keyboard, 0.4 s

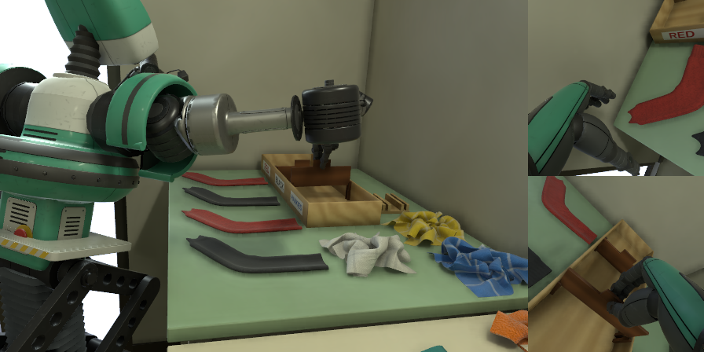R 168 264 1133, -2 99 11, -35 -11 93, 0, tips 14 39 124, 21 54 125, 6 51 125, -10 43 56, -22 42 51. L -259 217 1293, 0 100 0, -43 0 -90, 96, tips 15 12 123, 21 -106 124, 4 -106 125, -13 -107 122, -28 -104 102. Base. Camera 377, 1 26 97, 100 -4 0

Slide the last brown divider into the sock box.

R> f10 thumb -1 -1 0
